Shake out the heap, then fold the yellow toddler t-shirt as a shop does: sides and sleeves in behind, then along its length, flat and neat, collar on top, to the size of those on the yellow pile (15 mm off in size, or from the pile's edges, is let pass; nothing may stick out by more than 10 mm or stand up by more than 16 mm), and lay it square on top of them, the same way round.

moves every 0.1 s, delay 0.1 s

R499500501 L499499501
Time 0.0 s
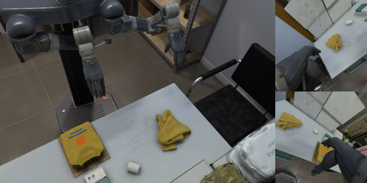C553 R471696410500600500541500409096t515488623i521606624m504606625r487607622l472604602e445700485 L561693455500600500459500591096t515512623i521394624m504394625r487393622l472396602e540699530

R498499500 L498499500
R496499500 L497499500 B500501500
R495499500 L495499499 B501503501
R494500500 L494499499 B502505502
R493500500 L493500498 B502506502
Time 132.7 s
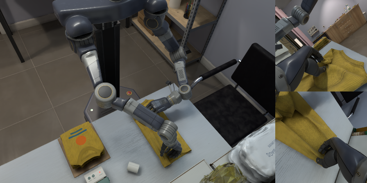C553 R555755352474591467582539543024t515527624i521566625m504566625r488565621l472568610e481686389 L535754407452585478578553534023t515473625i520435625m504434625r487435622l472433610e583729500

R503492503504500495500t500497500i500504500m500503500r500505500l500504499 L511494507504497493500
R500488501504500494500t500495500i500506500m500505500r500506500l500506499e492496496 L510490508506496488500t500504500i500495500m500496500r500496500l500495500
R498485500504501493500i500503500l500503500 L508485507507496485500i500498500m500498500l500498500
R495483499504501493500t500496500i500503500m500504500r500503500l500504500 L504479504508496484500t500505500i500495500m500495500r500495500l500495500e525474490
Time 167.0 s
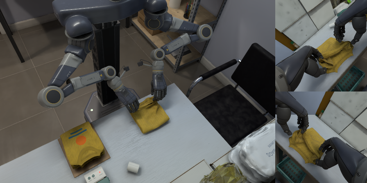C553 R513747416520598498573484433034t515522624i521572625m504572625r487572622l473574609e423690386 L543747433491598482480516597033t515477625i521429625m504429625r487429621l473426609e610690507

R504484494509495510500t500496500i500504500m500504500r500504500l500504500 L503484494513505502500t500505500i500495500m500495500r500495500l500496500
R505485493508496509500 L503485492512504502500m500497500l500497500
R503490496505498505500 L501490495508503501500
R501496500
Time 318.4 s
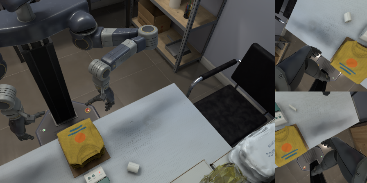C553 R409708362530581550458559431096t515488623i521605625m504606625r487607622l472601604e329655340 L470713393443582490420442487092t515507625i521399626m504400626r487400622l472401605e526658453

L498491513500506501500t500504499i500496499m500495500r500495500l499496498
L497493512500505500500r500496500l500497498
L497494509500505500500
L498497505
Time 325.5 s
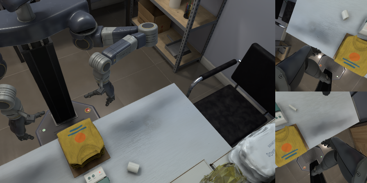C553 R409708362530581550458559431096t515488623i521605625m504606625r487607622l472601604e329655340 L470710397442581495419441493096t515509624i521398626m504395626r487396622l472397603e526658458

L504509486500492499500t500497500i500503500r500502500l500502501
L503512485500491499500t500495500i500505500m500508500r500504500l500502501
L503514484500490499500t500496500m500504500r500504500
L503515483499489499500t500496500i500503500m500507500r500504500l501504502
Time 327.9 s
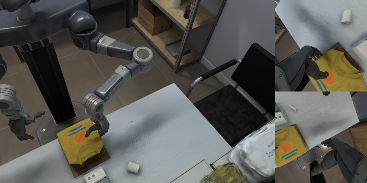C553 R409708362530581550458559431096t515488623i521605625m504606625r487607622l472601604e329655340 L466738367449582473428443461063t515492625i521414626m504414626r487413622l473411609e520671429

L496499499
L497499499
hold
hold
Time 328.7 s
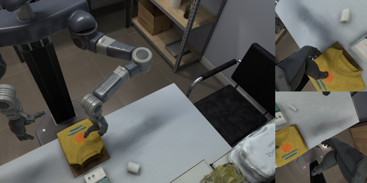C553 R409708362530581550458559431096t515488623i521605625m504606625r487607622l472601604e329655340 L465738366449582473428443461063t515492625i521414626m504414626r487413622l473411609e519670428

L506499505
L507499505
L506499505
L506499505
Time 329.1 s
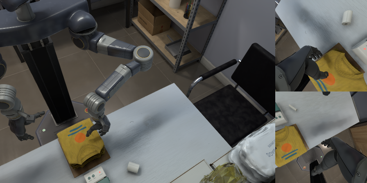C553 R409708362530581550458559431096t515488623i521605625m504606625r487607622l472601604e329655340 L468738368449582473428443461063t515492625i521414626m504414626r487413622l473411609e521670431

L505500504
L503500503
hold
L501499501
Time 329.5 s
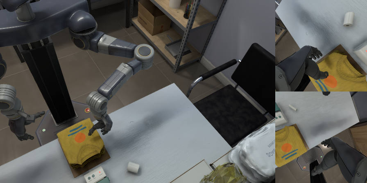C553 R409708362530581550458559431096t515488623i521605625m504606625r487607622l472601604e329655340 L470738369449582473428442461063t515492625i521414626m504414626r487413622l473411609e522670433

hold
hold
L502494503
L504488506
L505484509499500499500
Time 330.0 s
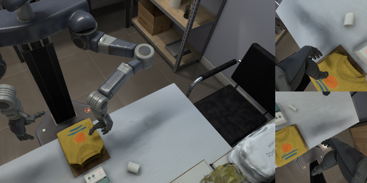C553 R409708362530581550458559431096t515488623i521605625m504606625r487607622l472601604e329655340 L471737369449582473428442461063t515492625i521414626m504414626r487413622l473411609e522670434

L504482510t500501500i500499500m500499500r500499500l500499500e504487511
L504481511500501500500
L503480512500504500500t500505500i500495500m500495500r500496500l500498500
L502480514500507500500r500496500l500497499
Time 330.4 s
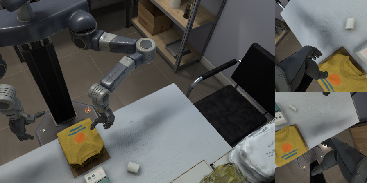C553 R409708362530581550458559431096t515488623i521605625m504606625r487607622l472601604e329655340 L473729373450582473427443462064t515492625i521413626m504414626r487413622l473410609e524665439

L501480516500509501500t500505500m500496500r500496500l500497499
L501480518500510501500t500505500i500496500m500495500r500495500l500495498
L500481519500511501500t500505500i500495500m500495500r500495500l500494498
L498482520500511500500t500506500i500493500m500493500r500494500l500494497
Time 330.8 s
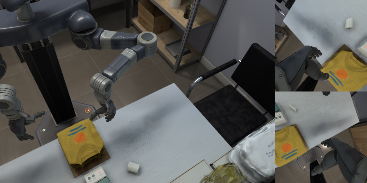C553 R409708362530581550458559431096t515488623i521605625m504606625r487607622l472601604e329655340 L474720380446582479424442472075t515498625i521408626m504408626r487407622l473407608e525661446

L497484520500510500500t500505500r500495500e501491515
L496486520500510501500t500506500i500495500m500494500r500494500l499495498e501492516
L494487520500509501500t500505499i500496499m500495499r500495500l500497499
L494489519500508500500t500505499i500496499m500495500r500495500l500497498
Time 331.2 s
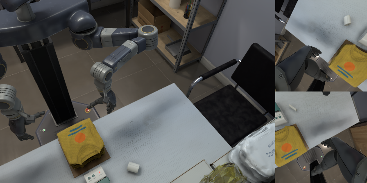C553 R409708362530581550458559431096t515488623i521605625m504606625r487607622l472601604e329655340 L473713389443581488420442484090t515506625i521400626m504401626r487400622l472400605e526658453

L494492518500508500500t500504499i500497499m500496500r500496500l500497498
L494494516500507501500t500503499i500495498m500496500r500496500
L495496513500505501500m500498500
L497497507
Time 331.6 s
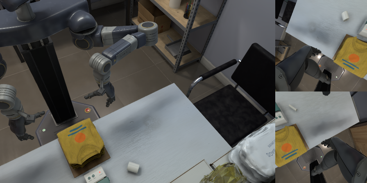C553 R409708362530581550458559431096t515488623i521605625m504606625r487607622l472601604e329655340 L470709397442581495419441494096t515511623i521397625m504395625r487394622l473399604e526657459

L498499503
hold
hold
hold
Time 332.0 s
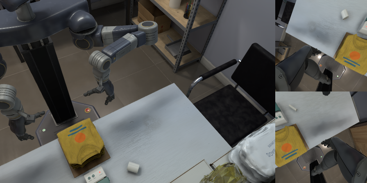C553 R409708362530581550458559431096t515488623i521605625m504606625r487607622l472601604e329655340 L469709399441581496419441495096t515512623i521399626m504394625r487393622l473399604e526657460

hold
hold
hold
hold
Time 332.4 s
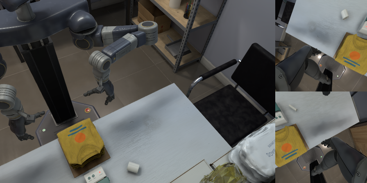C553 R409708362530581550458559431096t515488623i521605625m504606625r487607622l472601604e329655340 L469709399441581496419441495096t515512623i521399626m504394625r487393622l473399604e526657460

hold
hold
hold
hold
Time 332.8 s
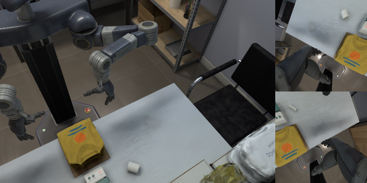C553 R409708362530581550458559431096t515488623i521605625m504606625r487607622l472601604e329655340 L469709399441581496419441495096t515512623i521399626m504394625r487393622l473399604e526657460

done
